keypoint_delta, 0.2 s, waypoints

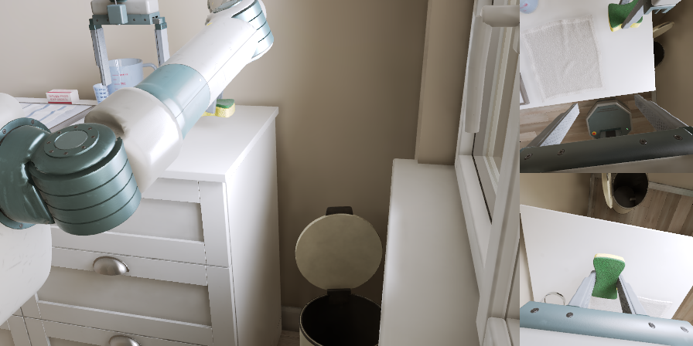R -134 373 1289, -18 98 5, -23 1 -97, 46. L -278 254 1093, 0 100 0, 97 0 -26, 128. Camera 1292, -2 40 91, 100 4 0

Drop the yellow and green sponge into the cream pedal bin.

R509487497500501493502500502 L500500500
